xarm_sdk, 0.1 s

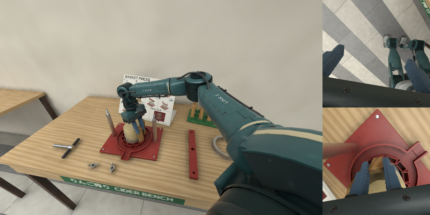R 515 -210 126, -25 -8 -96, -28 96 -1, 24. L 363 327 391, -1 -1 -100, -15 -99 1, 110. Base. Head -35 34. Camera 102 -51 551, 68 -48 -56, -58 -82 0
right.set_servo_cartesian([515.5, -210.3, 126.4, -179.4, -15.4, -163.7])
right.set_gripper_position(185)
left.set_servo_cartesian([363.3, 326.6, 391.3, 179.5, 0.4, -8.5])
left.set_gripper_position(850)
base.move(0.0, 0.0, 0.0)
head.move(-35.1, 34.0)

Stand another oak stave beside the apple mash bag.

right.set_gripper_position(286)
left.set_servo_cartesian([363.4, 326.6, 391.4, 179.5, 0.4, -8.5])
base.move(0.0, 0.1, 0.0)
